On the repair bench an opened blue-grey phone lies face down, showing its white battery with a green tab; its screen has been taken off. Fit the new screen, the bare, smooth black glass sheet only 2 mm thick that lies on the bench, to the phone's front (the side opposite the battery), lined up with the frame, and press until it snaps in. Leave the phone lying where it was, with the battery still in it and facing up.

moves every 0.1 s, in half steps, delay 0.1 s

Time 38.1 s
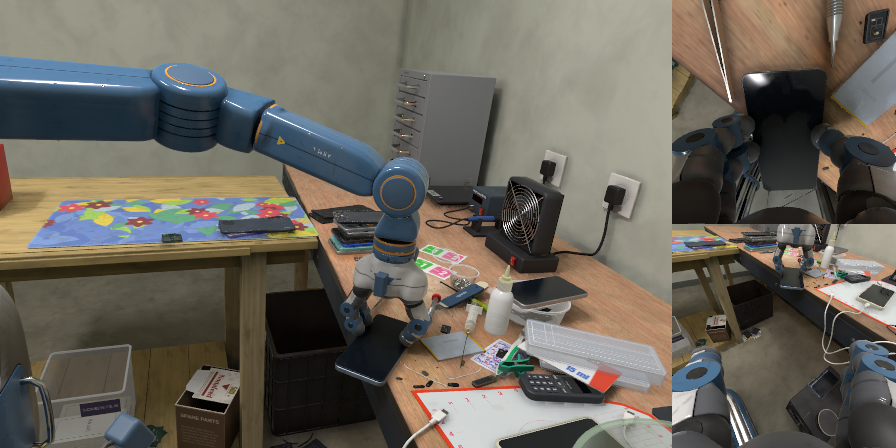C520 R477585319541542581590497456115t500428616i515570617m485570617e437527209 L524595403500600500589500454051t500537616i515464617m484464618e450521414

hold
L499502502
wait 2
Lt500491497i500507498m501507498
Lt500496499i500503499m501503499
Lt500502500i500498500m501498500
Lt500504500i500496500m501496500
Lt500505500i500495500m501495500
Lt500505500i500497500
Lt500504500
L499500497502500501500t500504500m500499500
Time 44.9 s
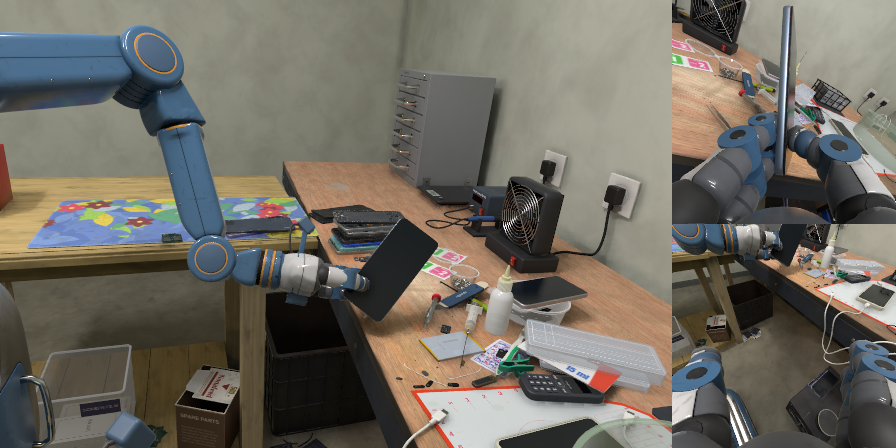C520 R477585319541542581590497456115t500428616i515570617m485570617e437527209 L512583416599513506512453412000t500513614i515489620m484493618e426511437

L496490562575494504500
L494492563574494505500
L490496562573494507500i501523484m502515489
L488498561573494509500
L487498559572492511500
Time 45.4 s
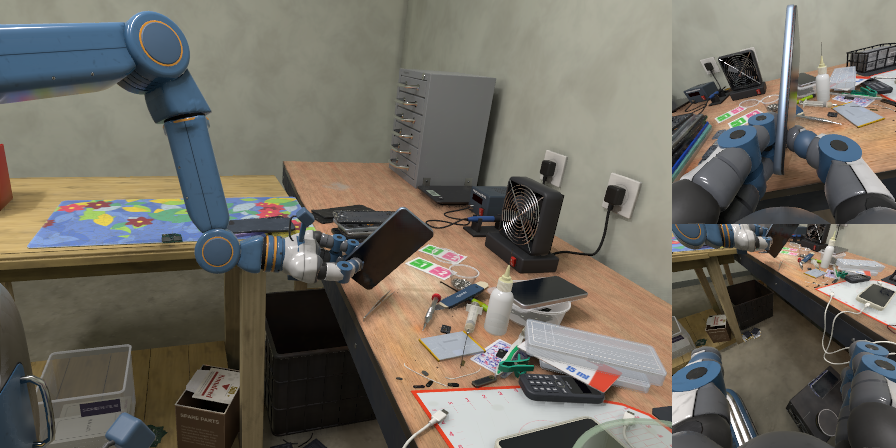C520 R477585319541542581590497456115t500428616i515570617m485570617e437527209 L510582433598509519517522404000t500512614i515489620m484492618e429506434

L483502558574492512500
L481504557573492514500
L479508556570490517500e520504483
L480510554570490517500
L477514549572490519500
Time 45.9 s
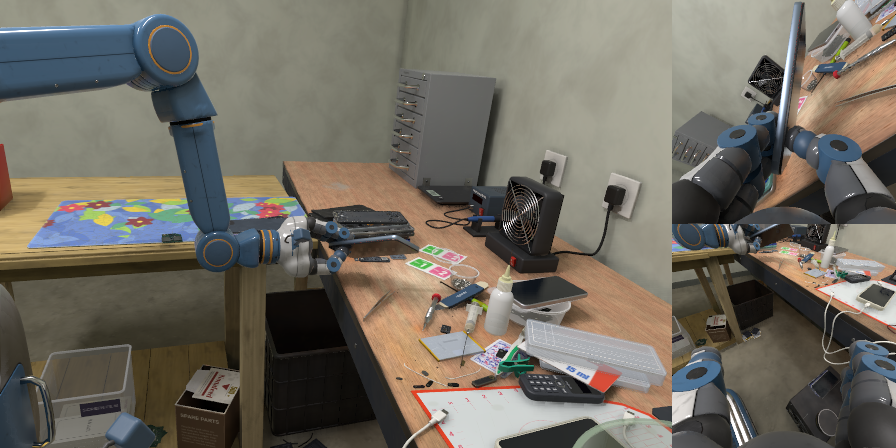C520 R477585319541542581590497456115t500428616i515570617m485570617e437527209 L505583450594504533514585449000t500512614i515490620m485491619e434506430

L476516547569488521500t500483488i499523484m501517488
L478520541565488521500
L481524532557490519500
L487522521536492512500
L492518510517496506500
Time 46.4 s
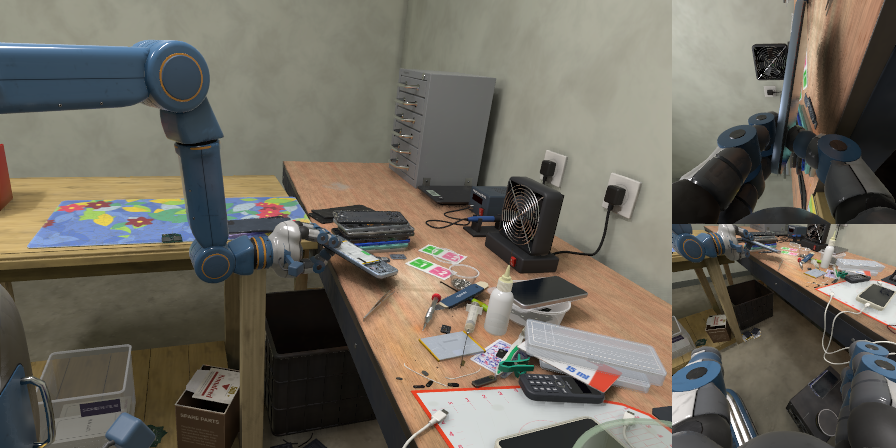C520 R477585319541542581590497456115t500428616i515570617m485570617e437527209 L500589461590500543499600501000t500512614i515490620m485491619e438513427

L494510504
hold
hold
L501498498
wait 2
L498506499496506492500
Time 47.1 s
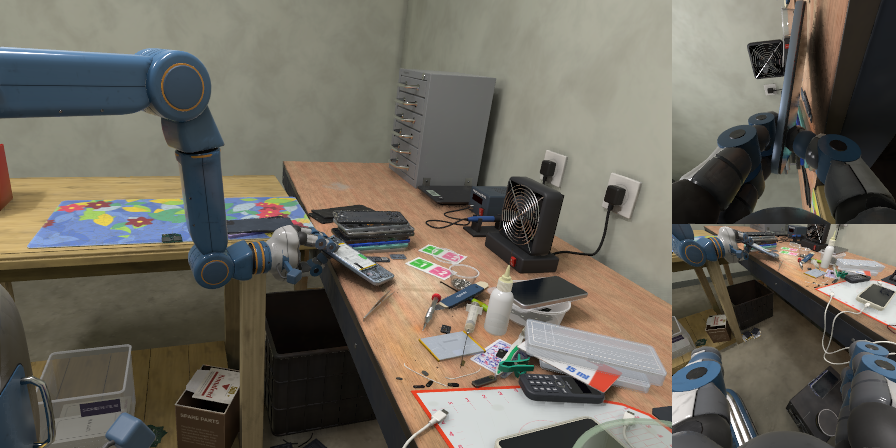C520 R477585319541542581590497456115t500428616i515570617m485570617e437527209 L499591461590500543498600504000t500512614i515490620m485491619e438515427

L499514497492510485500
L499518497489512482500
L499518497489514484500
L497518497493510489500t500484488i499524483
L497520497496506492500
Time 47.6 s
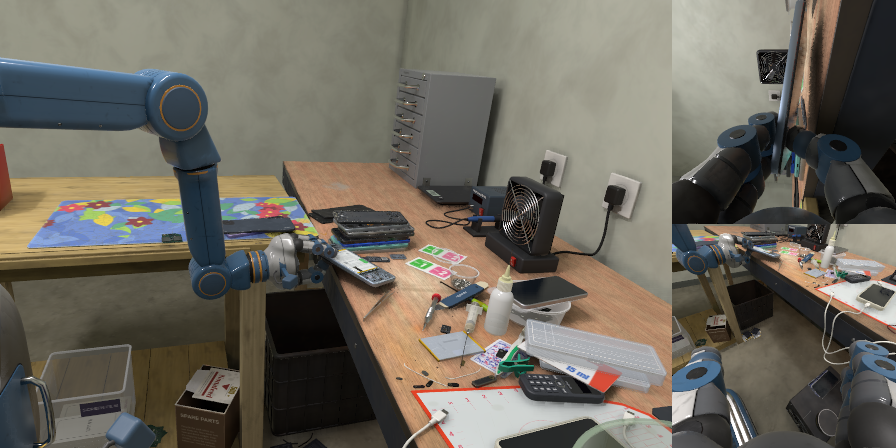C520 R477585319541542581590497456115t500428616i515570617m485570617e437527209 L499595461593492535510599496000t500512614i515490620m485491619e436523429

L501522498
L500522500
L499516502
L500510500t500488492i499519488m501514492
L500504500t500495497i500507496m501505497
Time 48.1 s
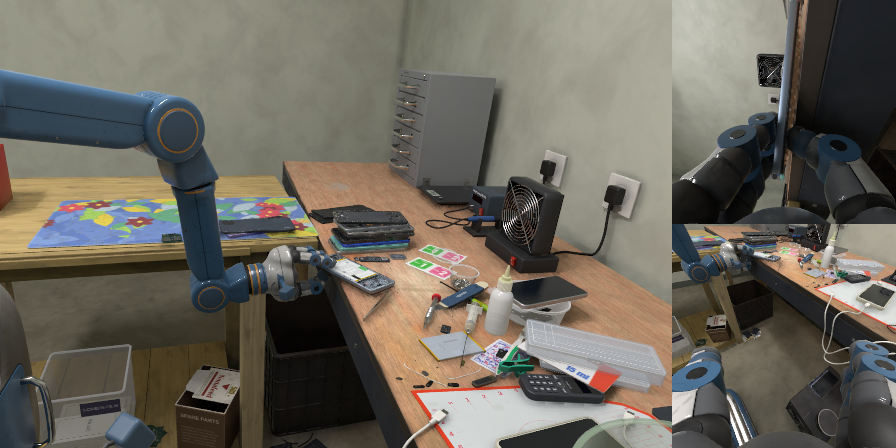C520 R477585319541542581590497456115t500428616i515570617m485570617e437527209 L499600460594489532513599494000t500512614i515489620m485491619e435531429

Lt500501500i500499499m500499499
Li500497497m500495499
Lt500501500i500496499m500497498
Lt500502499i500497497m500495499
Lt500504499i500495498m500496498
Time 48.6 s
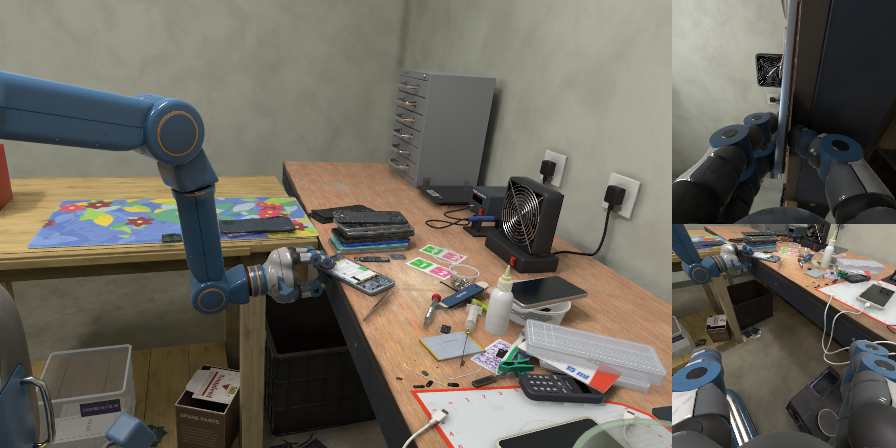C520 R477585319541542581590497456115t500428616i515570617m485570617e437527209 L499601460594490532513599494004t500514615i515487619m485488618e435531429

Lt500504499i500497499m500497499
hold
Lt500502500
L494500498t500504501i500495500m500495501
L475500492t500510502i500490500m500489501
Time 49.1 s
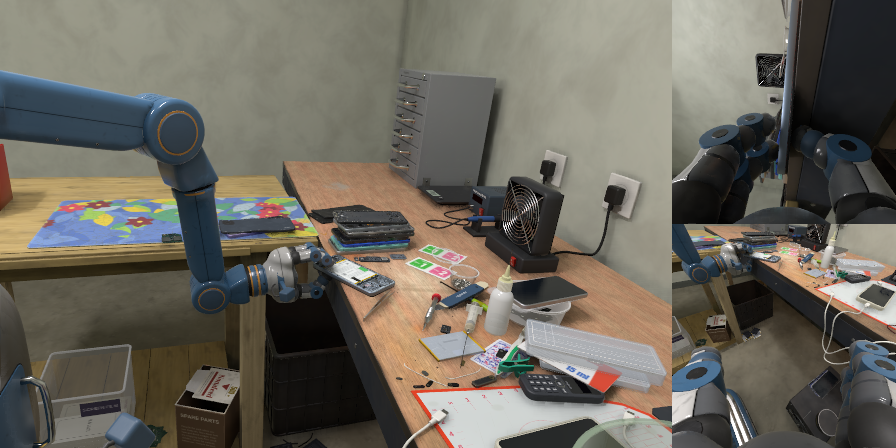C520 R477585319541542581590497456115t500428616i515570617m485570617e437527209 L499601460594490532513599494012t500518614i515483617m485485616e435531429

L458496486499500502500t500515502i500485500m500484501
L458476488496502511500t500519501i500481500m500481500
L466452493495504522500t500521500i500480500m500479500
L482434496493506529500t500516500i500483500m500482500
L494428500491506535500i500488500m500487500
